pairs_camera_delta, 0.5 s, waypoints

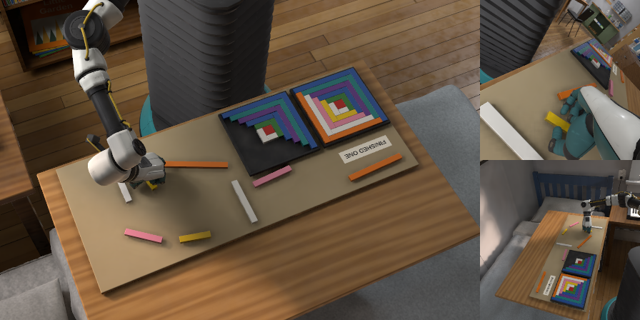R -241 51 1756, -4 51 86, 78 -52 35, 13, tips 18 28 107, 17 66 108, 7 44 74, -10 40 66, -22 39 59. Base. Camera 1563, 4 -51 -86

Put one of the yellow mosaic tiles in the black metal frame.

position x=+0 y=+1 z=+2 rotation rx=+0.0 ry=+0.0 rz=+0.0 grip=-5 thumb thumb_x=+0 thumb_y=+4 thumb_z=+0 index index_x=+1 index_y=-5 index_z=+0 middle middle_x=+0 middle_y=-1 middle_z=-1 ring ring_x=+0 ring_y=+0 ring_z=+0 little little_x=+0 little_y=+0 little_z=+0 | base forward=+0 left=+0 turn_left=+0.0
